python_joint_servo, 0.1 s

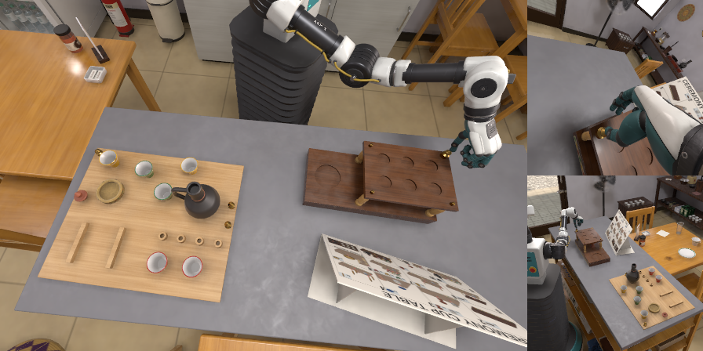R joints 65 -9 55 -20 -84 23, 710 -183 192, 1 0 -100, 94 -34 1, 32, tips 15 24 124, 23 71 125, 6 71 125, -10 40 66, -21 39 60. Torso joints 348. Base. Camera 437 -800 791, -22 34 -91, 81 59 3
arm.servo_j([1.140, -0.155, 0.953, -0.347, -1.460, 0.395])
arm.gripper.move(0.032)
arm.move_thumb(0.015, 0.024, 0.124)
arm.move_index(0.023, 0.071, 0.125)
arm.move_middle(0.006, 0.071, 0.125)
arm.move_ring(-0.010, 0.040, 0.066)
arm.move_little(-0.021, 0.039, 0.060)
torso.move(0.348)
base.move(0.000, 0.000, 0.000)

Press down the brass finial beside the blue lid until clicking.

arm.servo_j([1.117, -0.154, 0.942, -0.348, -1.434, 0.402])
arm.move_ring(-0.010, 0.040, 0.065)
